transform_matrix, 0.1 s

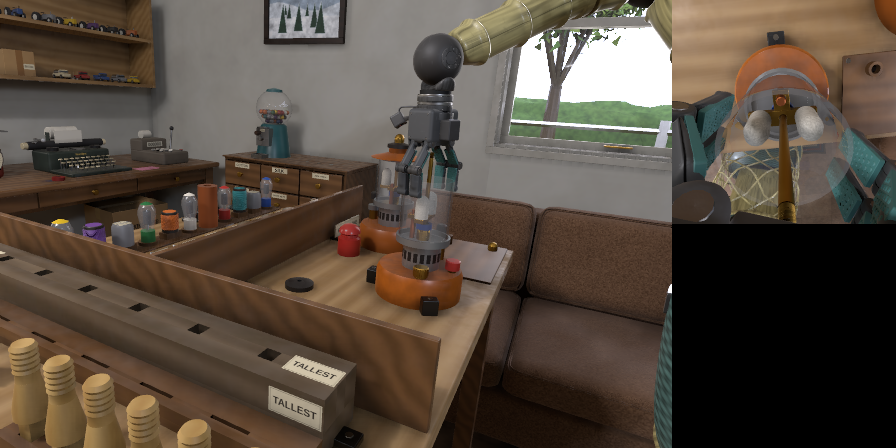R 598 -34 207, -2 -2 -100, -13 -99 3, 94. Camera 170 702 358, 64 -72 -27, -73 -68 5
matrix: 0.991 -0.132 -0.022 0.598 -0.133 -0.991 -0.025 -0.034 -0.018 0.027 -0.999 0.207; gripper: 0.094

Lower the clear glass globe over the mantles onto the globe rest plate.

matrix: 0.991 -0.132 -0.022 0.598 -0.133 -0.991 -0.024 -0.035 -0.019 0.027 -0.999 0.206; gripper: 0.104
